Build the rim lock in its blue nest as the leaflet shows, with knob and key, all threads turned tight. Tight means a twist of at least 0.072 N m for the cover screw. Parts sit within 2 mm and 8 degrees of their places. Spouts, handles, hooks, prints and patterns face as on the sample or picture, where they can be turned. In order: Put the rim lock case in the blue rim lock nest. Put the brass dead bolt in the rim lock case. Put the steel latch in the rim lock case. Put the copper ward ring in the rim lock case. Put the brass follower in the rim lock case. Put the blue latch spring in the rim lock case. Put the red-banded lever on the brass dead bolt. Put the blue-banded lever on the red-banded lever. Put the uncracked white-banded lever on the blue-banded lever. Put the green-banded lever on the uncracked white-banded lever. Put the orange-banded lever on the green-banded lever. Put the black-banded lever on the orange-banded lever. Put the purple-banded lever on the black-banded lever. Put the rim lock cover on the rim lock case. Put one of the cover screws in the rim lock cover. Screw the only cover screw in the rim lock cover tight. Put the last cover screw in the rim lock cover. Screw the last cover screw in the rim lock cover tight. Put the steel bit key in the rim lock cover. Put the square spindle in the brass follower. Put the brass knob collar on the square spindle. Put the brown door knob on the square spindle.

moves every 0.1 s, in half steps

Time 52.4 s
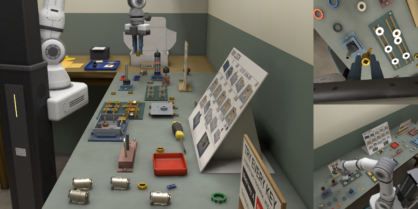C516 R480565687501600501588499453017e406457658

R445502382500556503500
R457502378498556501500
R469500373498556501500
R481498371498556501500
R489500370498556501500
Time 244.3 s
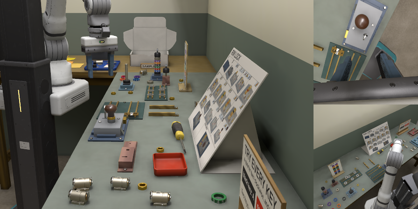C516 R455564557500600500411500454060e410466629

done
